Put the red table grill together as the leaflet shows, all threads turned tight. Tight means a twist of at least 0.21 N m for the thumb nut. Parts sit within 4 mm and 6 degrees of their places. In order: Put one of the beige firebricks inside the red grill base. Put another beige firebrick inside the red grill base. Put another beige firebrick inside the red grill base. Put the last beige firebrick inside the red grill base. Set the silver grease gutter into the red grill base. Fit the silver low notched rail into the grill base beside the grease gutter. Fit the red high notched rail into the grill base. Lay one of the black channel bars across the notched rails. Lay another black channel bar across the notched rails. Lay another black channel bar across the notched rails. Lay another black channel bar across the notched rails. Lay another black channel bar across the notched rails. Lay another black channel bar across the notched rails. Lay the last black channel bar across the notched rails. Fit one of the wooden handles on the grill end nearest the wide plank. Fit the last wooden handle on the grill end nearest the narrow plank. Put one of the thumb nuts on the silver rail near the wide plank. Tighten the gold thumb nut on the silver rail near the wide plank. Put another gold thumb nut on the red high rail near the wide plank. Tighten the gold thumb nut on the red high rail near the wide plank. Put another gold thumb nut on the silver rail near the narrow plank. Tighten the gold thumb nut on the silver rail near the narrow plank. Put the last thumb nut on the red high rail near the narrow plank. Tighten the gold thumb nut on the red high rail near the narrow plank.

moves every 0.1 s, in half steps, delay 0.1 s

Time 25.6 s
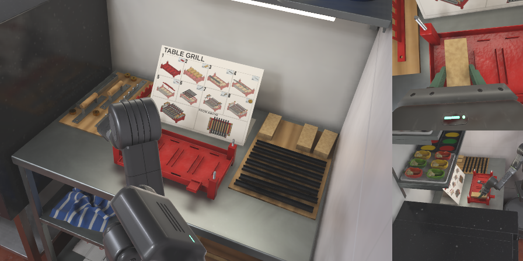C538 R468729525521587545591500459055e474628423

R503500495
R503504495
R501508497
R501510497
R501508497
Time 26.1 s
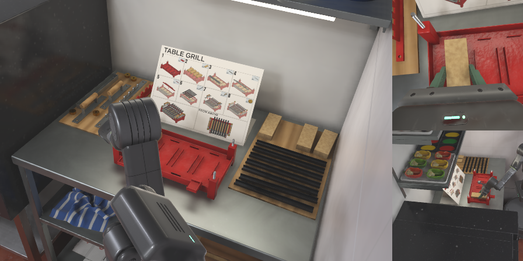C538 R469731525520586546591501459055e474629424

hold
R499500498
hold
hold
R501502497501500502511
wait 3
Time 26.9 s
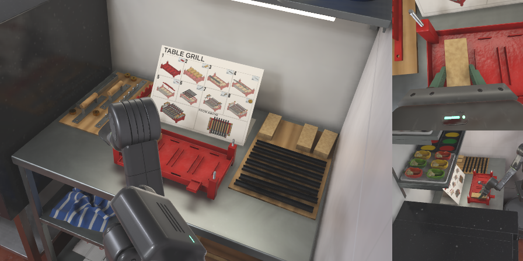C538 R469732524520586546591500459058e473629424

hold
hold
hold
hold
R495474485
R493448473
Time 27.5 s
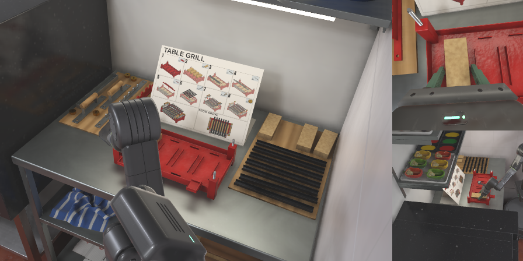C538 R469732524520586546591501459066e474628423

R517436469
R551438475500500500497
R580454488
R599470499
R606484507
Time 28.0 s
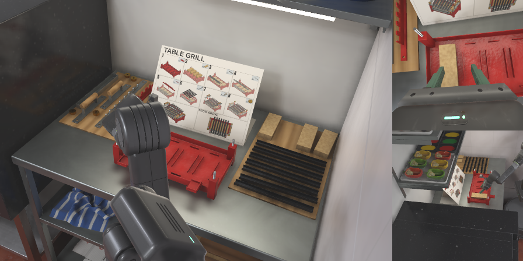C538 R480718519520586546591501459066e482623412

R606488509499500498497
R607492511
R607496513
R606498514
R606498514502502499500
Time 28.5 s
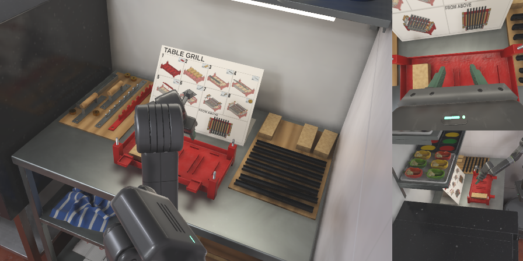C538 R509716522520587546591501459060e490623414

R606498514
R606498514499502498500
R606498514
R606498514
R606498514
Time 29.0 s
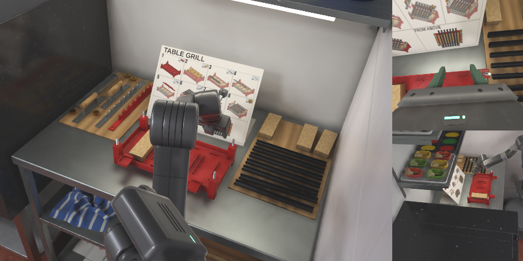C538 R537715527521587546591500458060e499626422

R606498514
R606498514
R606498514
R606498514500502500500
R604496514
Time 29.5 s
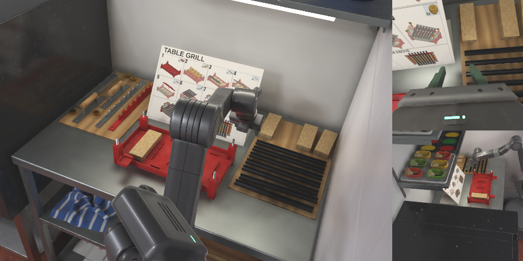C538 R566716531521587546591500458060e511632431

R603496512
R603498512
R606500514
R604500516
R604500514
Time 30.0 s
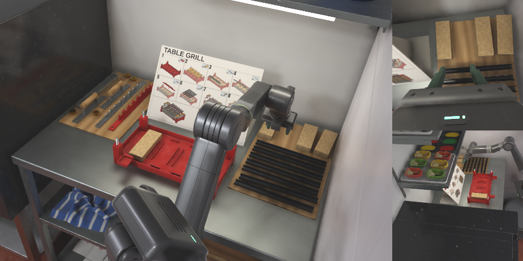C538 R595716535521587545591501458060e527643441

R602500515
R594502516
R578506514
R550510511501502497500
R524510509
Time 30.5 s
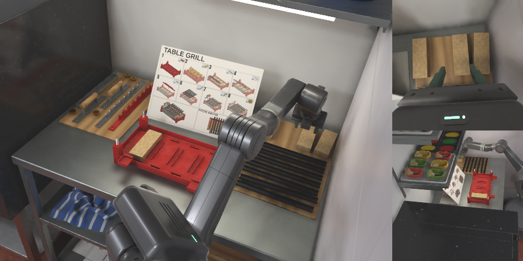C538 R620717540521587545591501458060e541658449

R506508506
R501506504
R499502503500500500500
R498500501
hold
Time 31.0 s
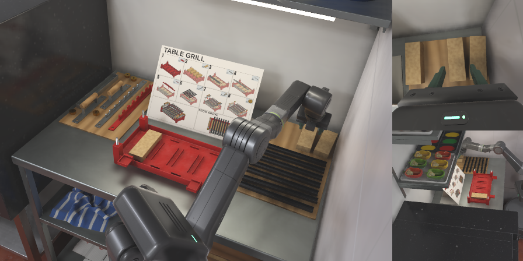C538 R622719541521587545590500457060e542660451

hold
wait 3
R494498500
hold
hold
hold
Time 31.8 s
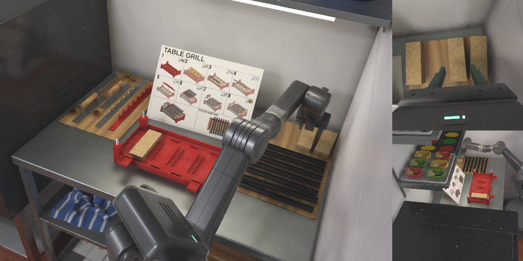C538 R621720541521587545590500457060e542660451

R501522510500500500504
R506546523
R511562532
R512556530
R509542520
